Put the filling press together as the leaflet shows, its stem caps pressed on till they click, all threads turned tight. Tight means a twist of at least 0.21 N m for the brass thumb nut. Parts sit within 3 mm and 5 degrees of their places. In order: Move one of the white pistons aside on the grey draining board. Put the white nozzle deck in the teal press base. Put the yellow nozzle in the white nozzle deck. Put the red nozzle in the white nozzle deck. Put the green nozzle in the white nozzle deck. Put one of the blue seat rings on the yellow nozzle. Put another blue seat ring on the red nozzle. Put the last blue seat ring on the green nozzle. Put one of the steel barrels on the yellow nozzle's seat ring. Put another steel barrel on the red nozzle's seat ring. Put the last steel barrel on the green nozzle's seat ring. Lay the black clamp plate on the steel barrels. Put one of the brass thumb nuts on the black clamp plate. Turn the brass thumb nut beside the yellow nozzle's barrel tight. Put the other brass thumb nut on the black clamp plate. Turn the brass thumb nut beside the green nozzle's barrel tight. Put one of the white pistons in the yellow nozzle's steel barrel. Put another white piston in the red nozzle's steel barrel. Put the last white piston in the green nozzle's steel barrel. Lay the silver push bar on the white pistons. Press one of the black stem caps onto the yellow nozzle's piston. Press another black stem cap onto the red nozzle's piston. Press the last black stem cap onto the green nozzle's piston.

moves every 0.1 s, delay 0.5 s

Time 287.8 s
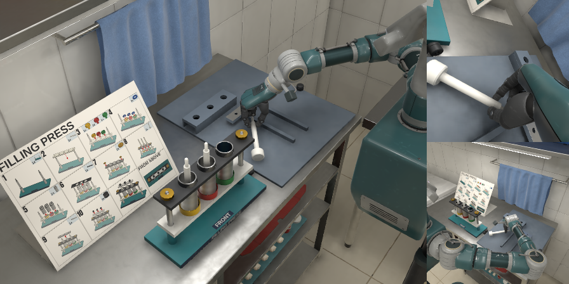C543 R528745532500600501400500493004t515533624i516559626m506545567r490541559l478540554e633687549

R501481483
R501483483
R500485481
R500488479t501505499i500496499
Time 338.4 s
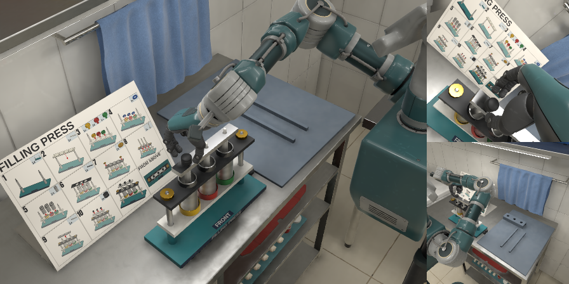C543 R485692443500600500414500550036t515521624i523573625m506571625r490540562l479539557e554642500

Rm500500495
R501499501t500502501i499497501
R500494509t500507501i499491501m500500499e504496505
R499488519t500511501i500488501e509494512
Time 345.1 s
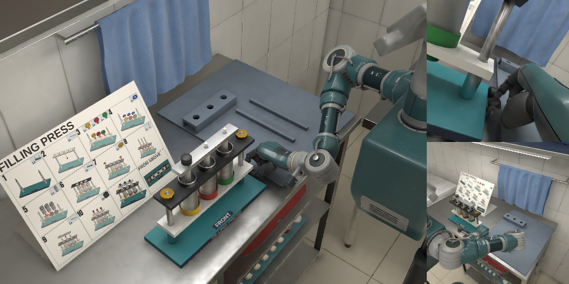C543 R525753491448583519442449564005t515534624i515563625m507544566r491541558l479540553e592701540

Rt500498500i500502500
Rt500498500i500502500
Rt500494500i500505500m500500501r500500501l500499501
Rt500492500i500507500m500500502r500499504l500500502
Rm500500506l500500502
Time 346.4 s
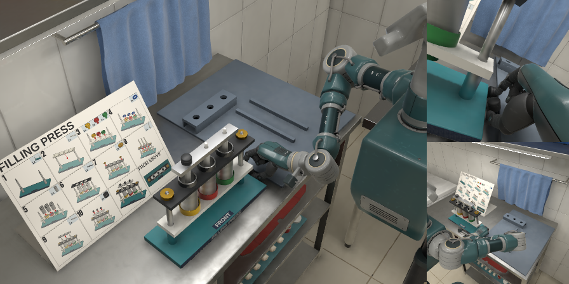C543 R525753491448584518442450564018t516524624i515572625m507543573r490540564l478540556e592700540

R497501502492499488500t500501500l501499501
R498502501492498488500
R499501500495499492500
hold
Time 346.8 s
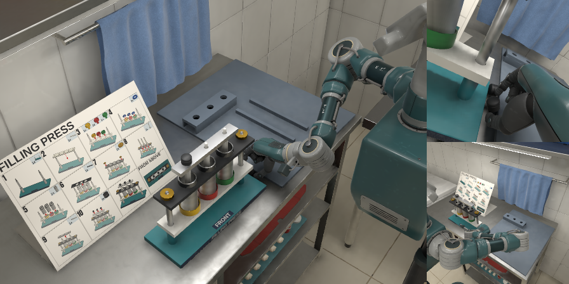C543 R525754492462592507433468567021t515521624i515571625m507544574r490540566l478540558e596694543

hold
Rt500502500i499499500
Rt500505500i499496500
Ri500496500
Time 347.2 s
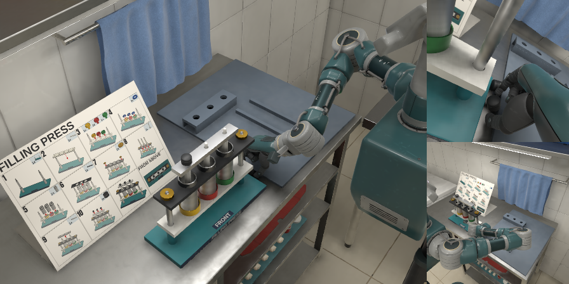C543 R524755492477597497428485567021t515522625i515571625m507544574r490540566l479539559e597690545

Rt500504500i500496500
Rt500504500i500496500
Rt500504500i500496500
Rt500504500i500495500
Rt500503499i500497499
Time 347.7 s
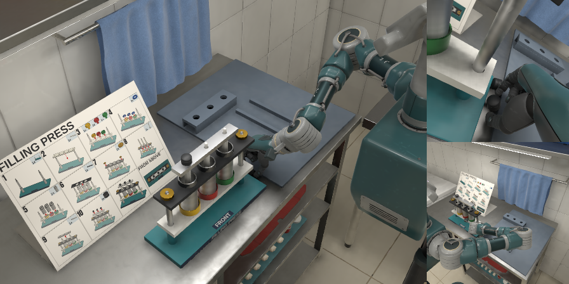C543 R524755492480598496427488568016t515525624i515569625m507543574r490540566l479539559e597689545

Rt501509497i502491497m500500498r500500498l500500499
Rt502515495i503485495m500500497r500500497l500500497
Rt502516495i503484495m500500497l501500497
Rm500500497r500500497
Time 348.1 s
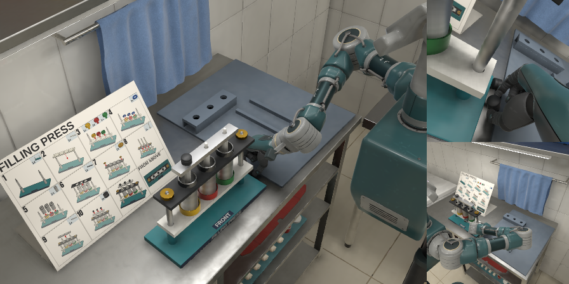C543 R524755492480598496427488568011t515528625i515566625m507544574r490540566l479539559e597689545

Rt501510497i501490497m500500497r500500497l501501498
Rt501506499i500495499m500500497l500500498
Rm500500497r500500497l500500498
Rm500500497l500500498
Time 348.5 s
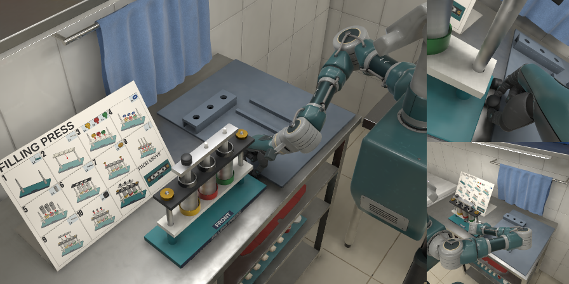C543 R524755492480598496427488568009t515530624i516564625m507544572r490540565l479539558e597689545

Rm500500497r500501497l500501498
hold
Rt501508498i501493498m500501498l500501499
R500499499r500501499l500501499
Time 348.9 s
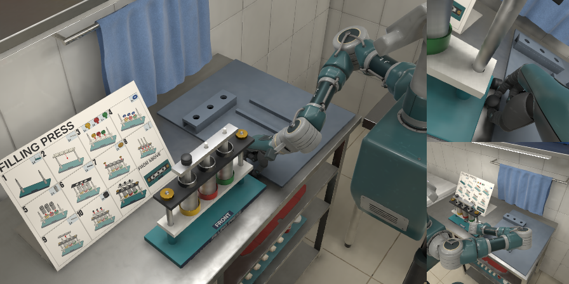C543 R524755492480598496427488568009t515530624i516564625m507544568r490540561l479540555e597689545

R501493499
R502486501
R505485506498499502500r499501499e518487508
R508488512494497504500
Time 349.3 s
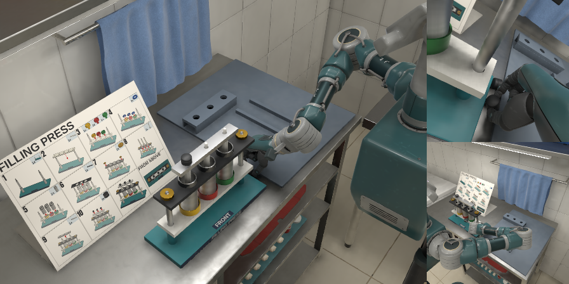C543 R524755492480598496427488568010t515530624i515565625m507544564r490541558l479541552e597689545

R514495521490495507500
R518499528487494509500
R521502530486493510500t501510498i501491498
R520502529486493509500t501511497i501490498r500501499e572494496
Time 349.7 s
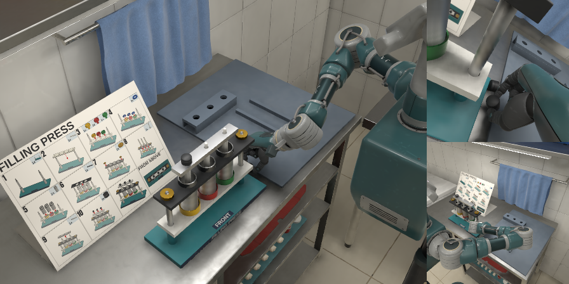C543 R525751493480598495427488568010t515530624i516564625m507545563r490541557l478541551e597688545

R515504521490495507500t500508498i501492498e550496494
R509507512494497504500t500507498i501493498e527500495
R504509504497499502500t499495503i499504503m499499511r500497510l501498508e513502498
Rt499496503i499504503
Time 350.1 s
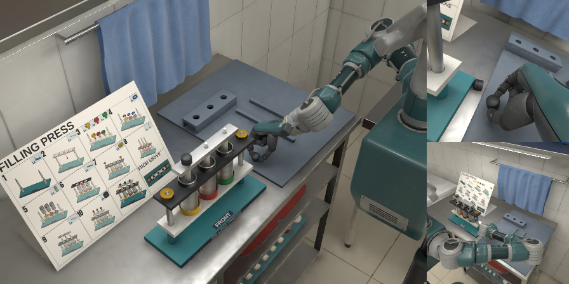C543 R531749504469592476423491563003t516535623i516560624m507545563r490542557l478541551e628684550

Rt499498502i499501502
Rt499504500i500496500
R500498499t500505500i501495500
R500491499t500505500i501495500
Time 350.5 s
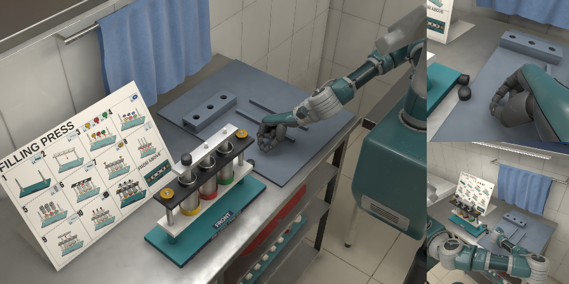C543 R535751510465587465420492560000t516541622i517554623m507545564r490543556l478541552e641683548

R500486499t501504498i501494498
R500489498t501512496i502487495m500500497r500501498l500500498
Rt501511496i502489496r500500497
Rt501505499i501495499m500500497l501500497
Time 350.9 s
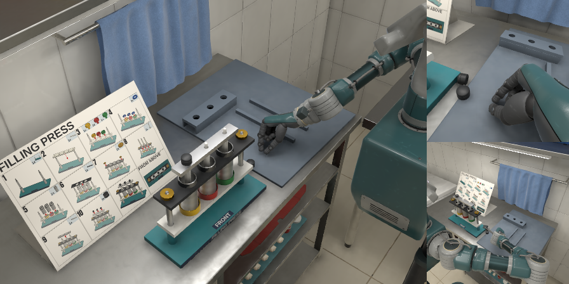C543 R535752510465587465420492560000t515540624i516554626m506544574r490540566l479539559e641684548

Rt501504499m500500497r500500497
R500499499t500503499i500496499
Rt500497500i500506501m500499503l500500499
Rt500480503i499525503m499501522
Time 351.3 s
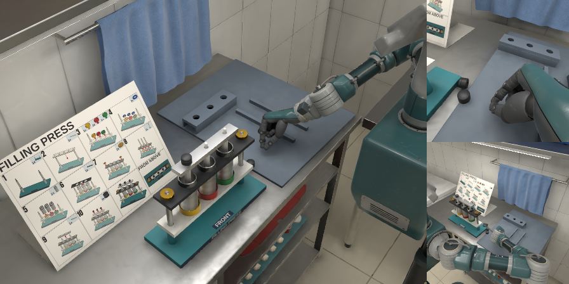C543 R536748510465587465420492560000t515542624i517552625m506544572r490540565l479540558e642682548

Rt499464502i501541501m499527548r500500502l500500501
Rt501460500i504546498m500554549l500500502
Rt501468497i507534496m501552530l500499503
Rt501479496i504514497m501532508r500500502
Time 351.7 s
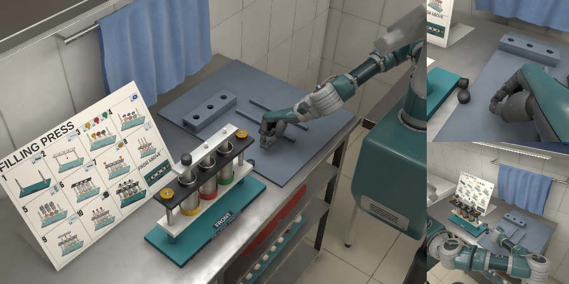C543 R535748510465587465420492560000t515541625i517552626m506544569r490540562l479540556e642682548

Ri503507498m501517500r500500502l500500502
hold
hold
R495499496502501499500t500503501i501497501m500496500
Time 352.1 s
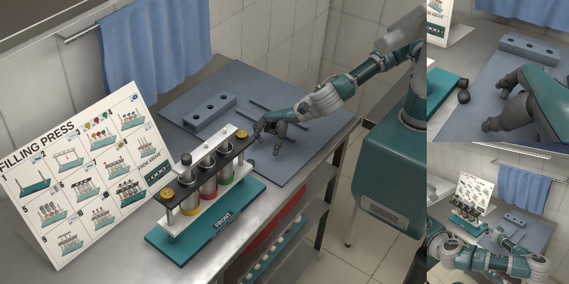C543 R535748510465587465420492560080t515499626i521599626m505589625r490540564l479539558e642682548

R490497494504502496500t500509501i500490501m500489500
R486496491506504493500t500514501i500488501m500488500
R485495490508505491500t500513500i500490499m500489499
R487495488510506489500t499511500i500491500m500488500e452488504
